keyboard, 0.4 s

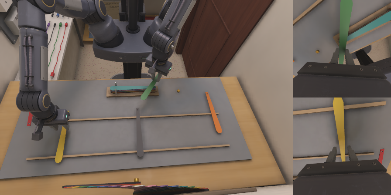R -314 678 253, 0 100 0, -100 0 -9, 35. L 92 630 501, 0 100 0, -87 0 49, 19. Base. Camera 1552, 6 85 52, 100 -7 0

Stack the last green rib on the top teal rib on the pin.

L> a49 s15 e31 x6
